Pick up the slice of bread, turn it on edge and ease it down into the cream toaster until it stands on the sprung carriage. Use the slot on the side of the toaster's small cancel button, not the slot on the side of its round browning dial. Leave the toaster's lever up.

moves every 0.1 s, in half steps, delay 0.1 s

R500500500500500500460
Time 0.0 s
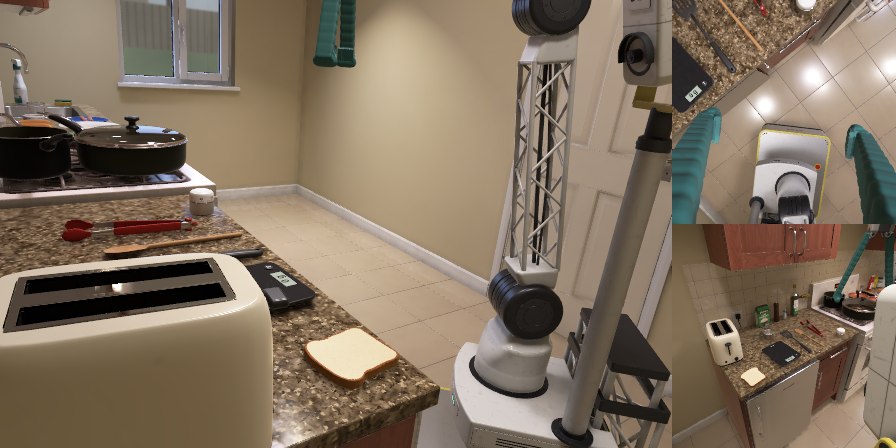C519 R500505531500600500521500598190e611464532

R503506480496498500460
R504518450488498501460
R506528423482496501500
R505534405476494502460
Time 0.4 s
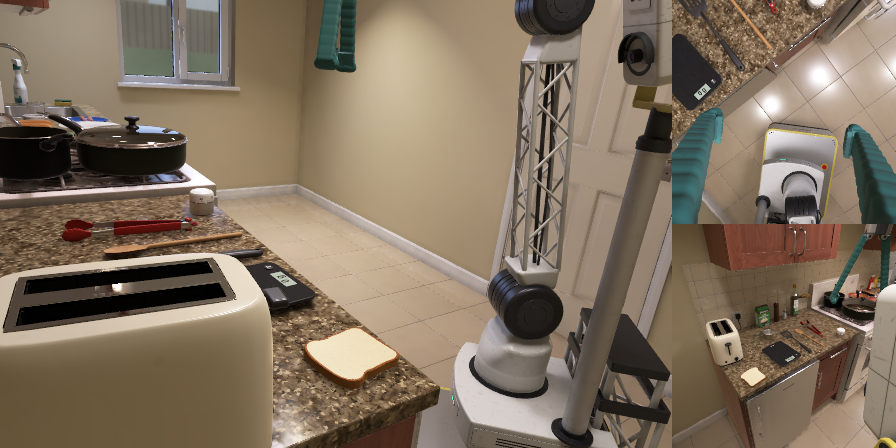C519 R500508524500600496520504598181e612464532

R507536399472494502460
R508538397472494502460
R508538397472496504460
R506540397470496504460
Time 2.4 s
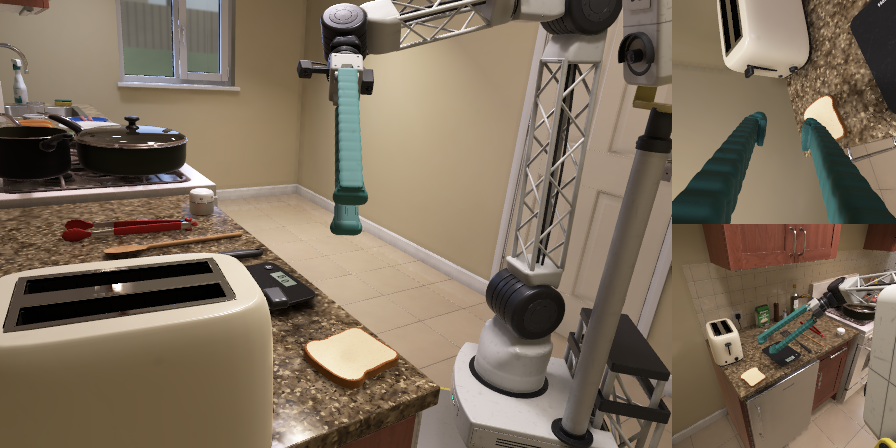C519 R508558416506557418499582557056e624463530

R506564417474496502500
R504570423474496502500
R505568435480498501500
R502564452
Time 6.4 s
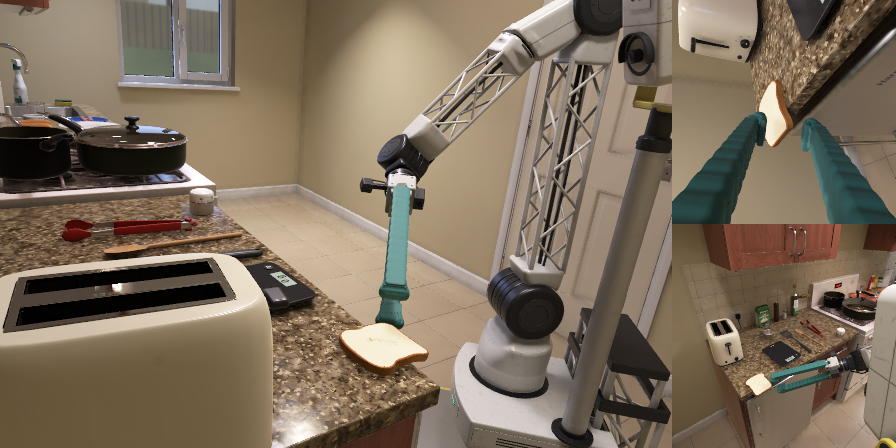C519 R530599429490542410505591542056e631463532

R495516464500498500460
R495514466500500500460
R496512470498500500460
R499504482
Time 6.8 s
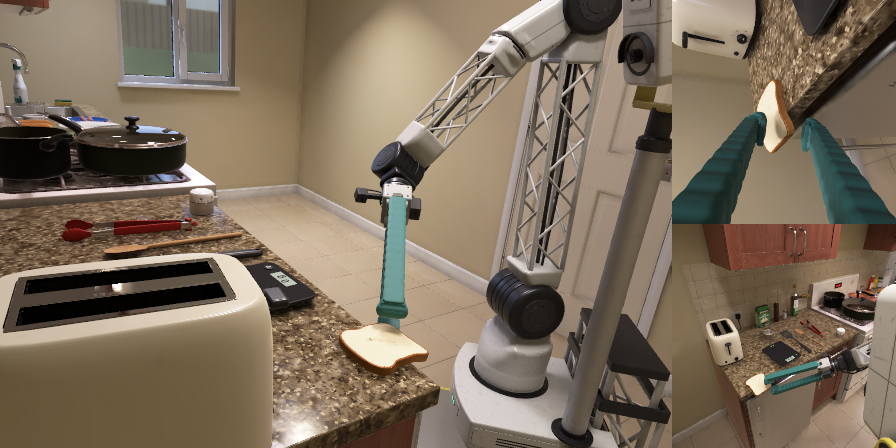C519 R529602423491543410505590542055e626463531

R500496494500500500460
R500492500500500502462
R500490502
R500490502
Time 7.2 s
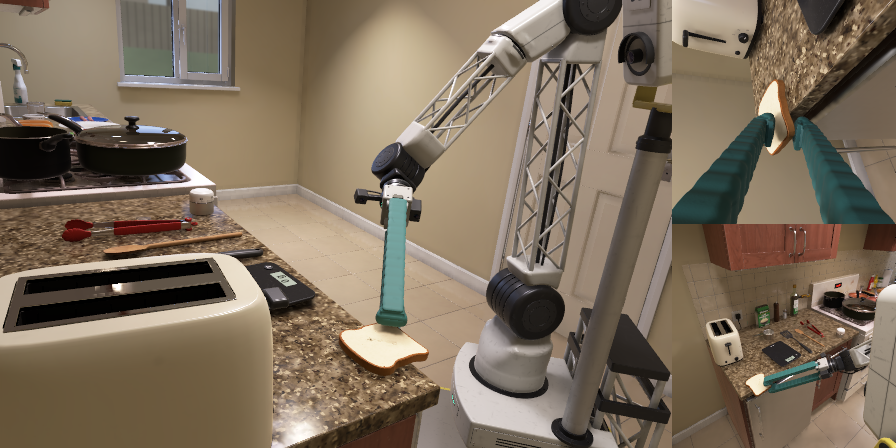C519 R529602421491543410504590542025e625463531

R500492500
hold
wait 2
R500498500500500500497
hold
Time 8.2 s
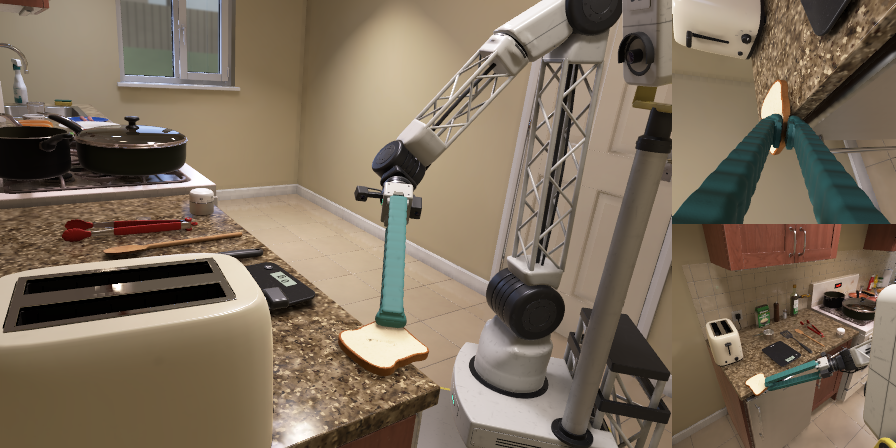C519 R529600421491542410504591542002e627463531

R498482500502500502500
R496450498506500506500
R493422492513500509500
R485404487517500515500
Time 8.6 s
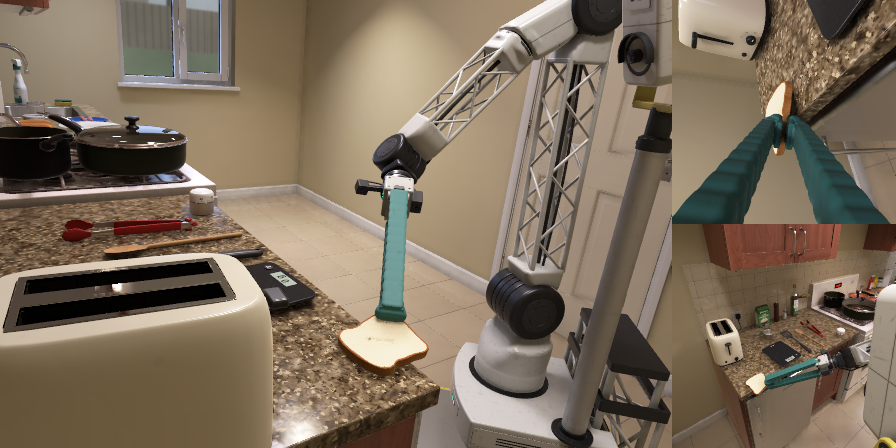C519 R528593421490545411501589545002e639463533

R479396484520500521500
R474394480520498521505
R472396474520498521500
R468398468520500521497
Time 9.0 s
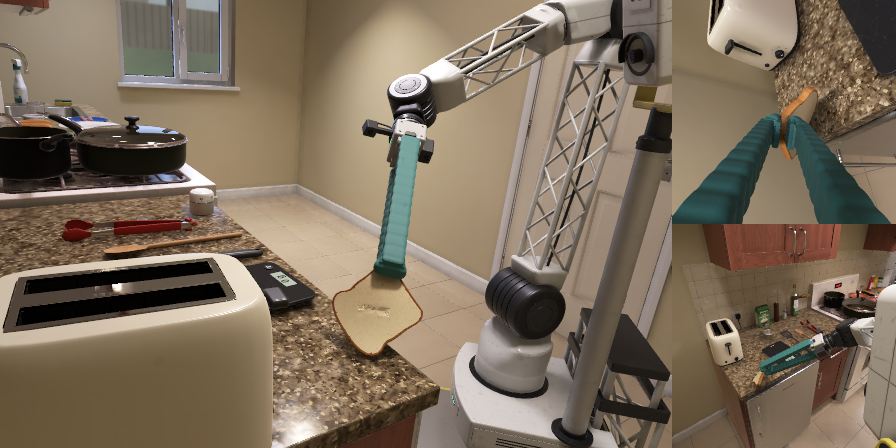C519 R523572417485558420489580559007e654465540

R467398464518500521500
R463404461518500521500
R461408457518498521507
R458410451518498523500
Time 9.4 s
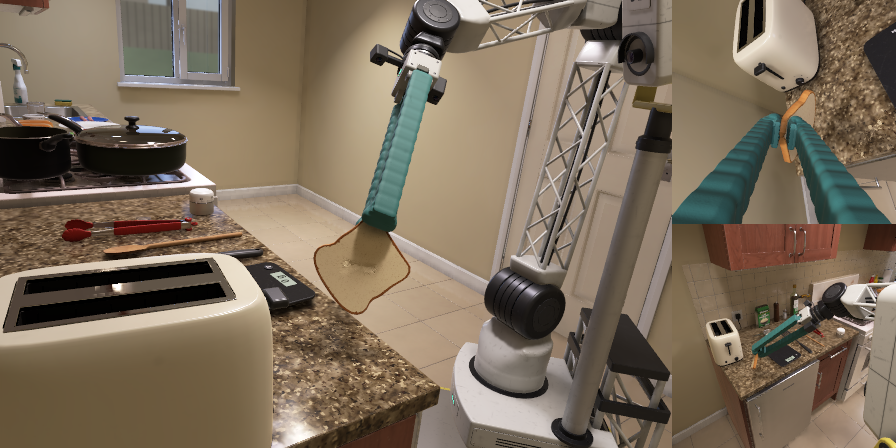C519 R516550409476568431478566572008e652465544

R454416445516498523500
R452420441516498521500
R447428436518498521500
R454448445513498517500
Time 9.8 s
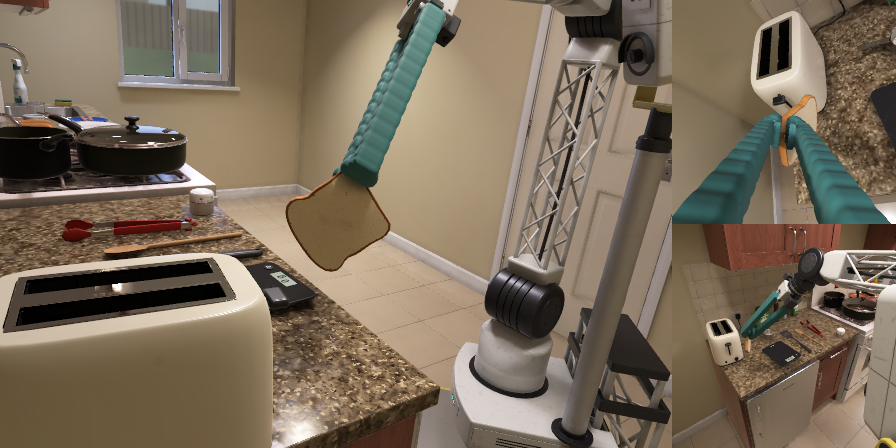C519 R507534399467573440469552580006e643464541

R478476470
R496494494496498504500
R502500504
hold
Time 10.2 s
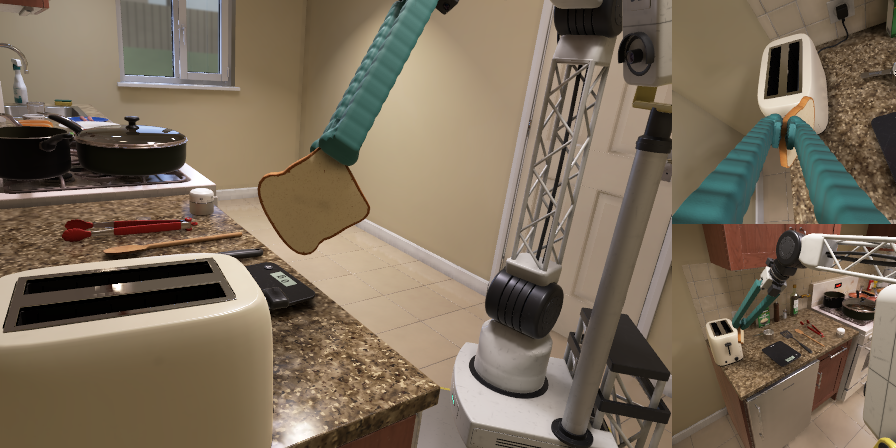C519 R501527391462574445465544583006e636463535

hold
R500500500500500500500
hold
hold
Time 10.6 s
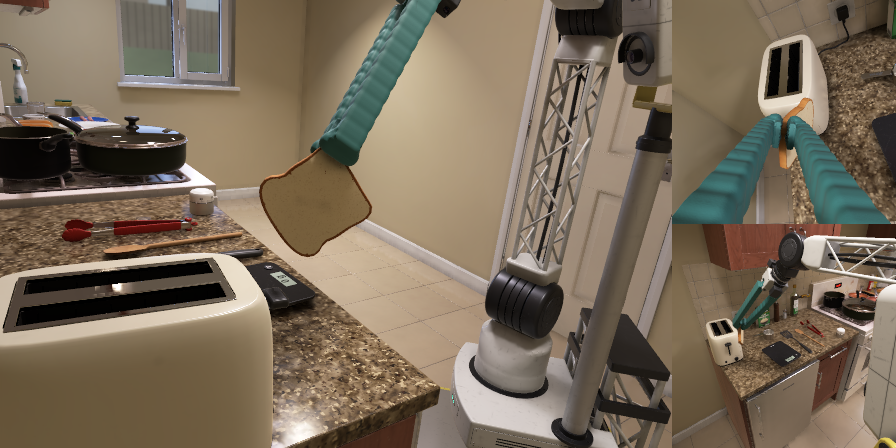C519 R501527392462574444465544582006e637463536

hold
hold
hold
hold
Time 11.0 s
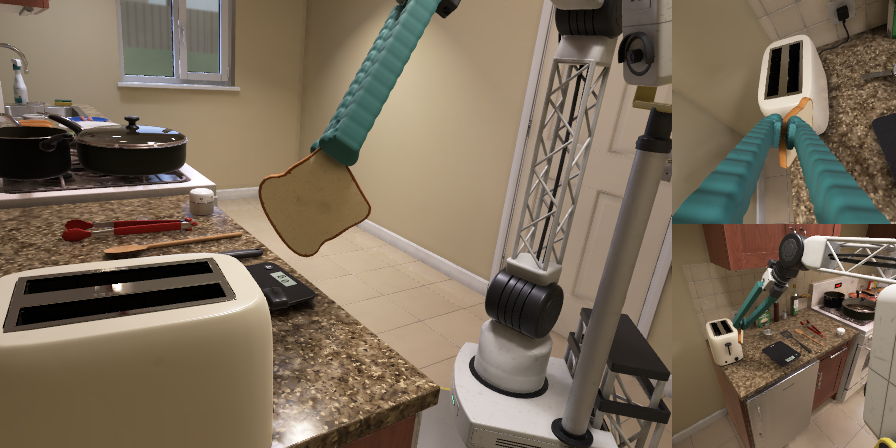C519 R501527392462574444465544582006e637463536

hold
hold
hold
hold
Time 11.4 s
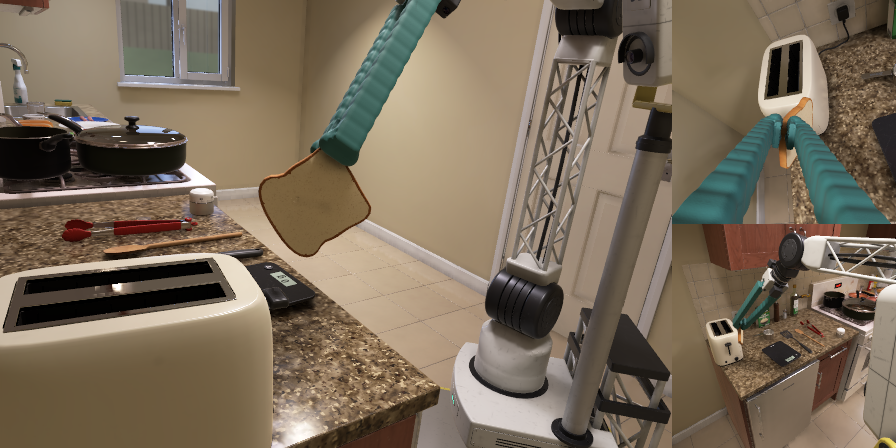C519 R501527392462574444465544582006e637463536

hold
hold
R500498500500500500490
hold
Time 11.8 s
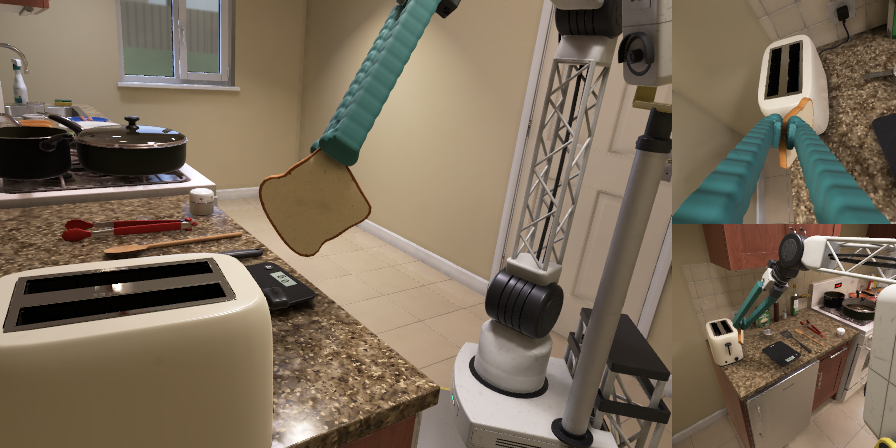C519 R501527392462574444465544582006e637463536

hold
hold
hold
hold
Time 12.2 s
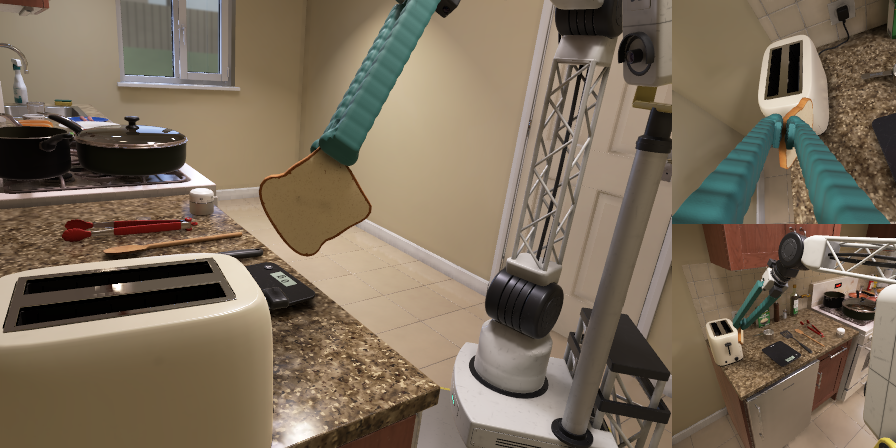C519 R501527392462574444465544582002e637463536

hold
hold
R500498500
R491482491504500504500
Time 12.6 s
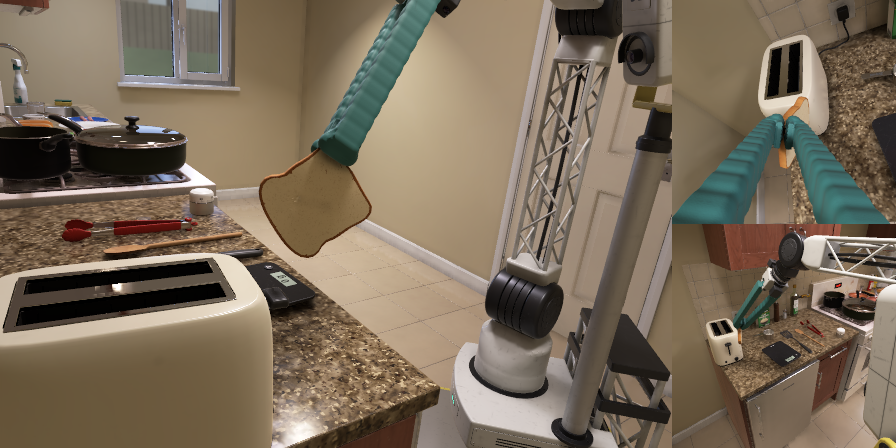C519 R501527392462574444465544582001e637463536

R478464480509500507500
R463458459513500511500
R452460441515500515500
R445470430515500517500
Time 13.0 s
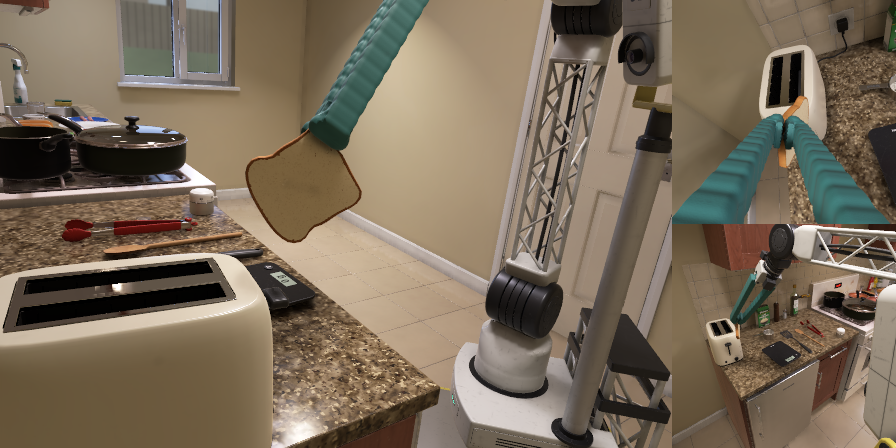C519 R496520386458576450462536586001e627463526

R443478428513498517500
R438488426513498517500
R436494426513498517500
R435500429513500517500
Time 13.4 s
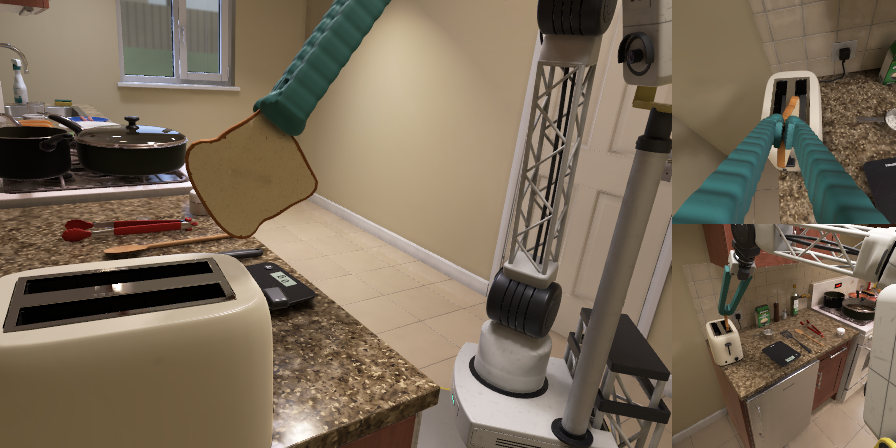C519 R485516372451577458459522588001e616465512

R433504433511500517500
R433508435509500515500
R435508437505500512500
R444510448
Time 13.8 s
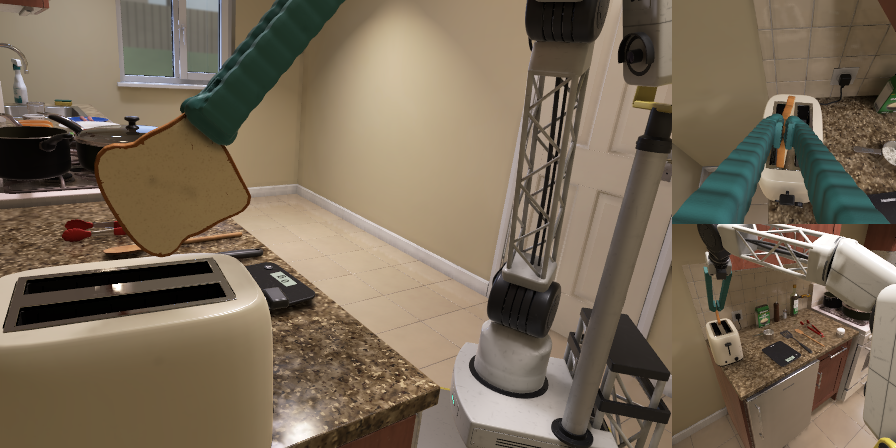C519 R469517355444576467457508590001e601471489

R457510463
R477502482
R491500493
hold
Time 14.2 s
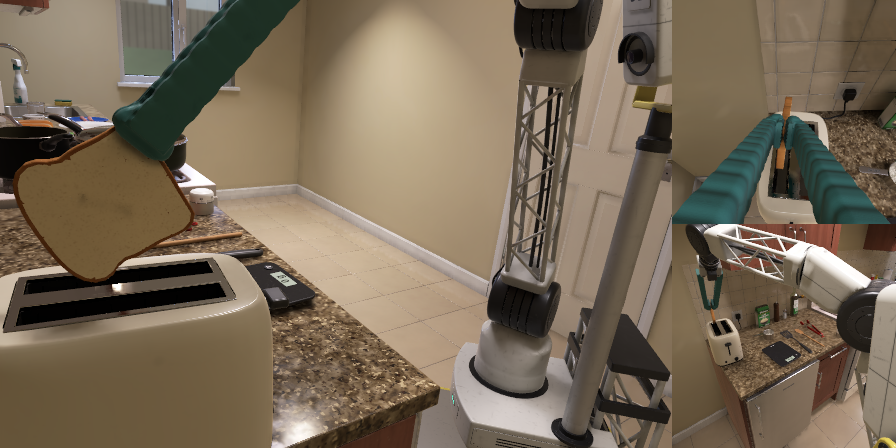C519 R461519348442575467457507590001e596474483

hold
hold
hold
hold
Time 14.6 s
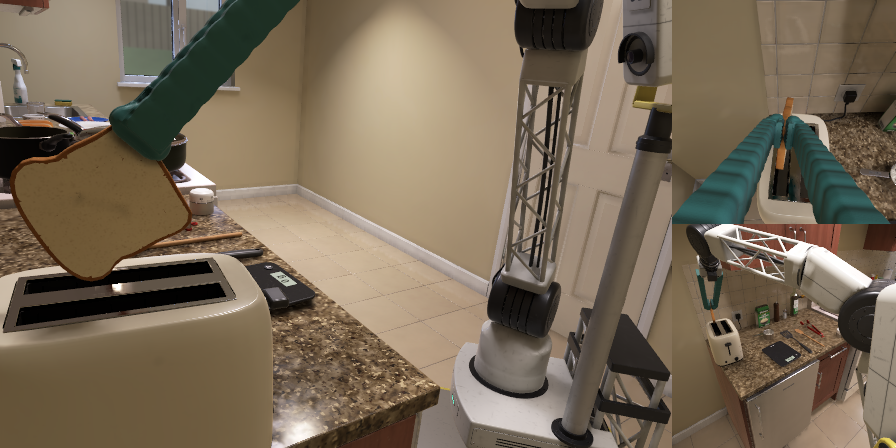C519 R461519348442574466457507590001e597473484

hold
hold
hold
R500506500500492500500
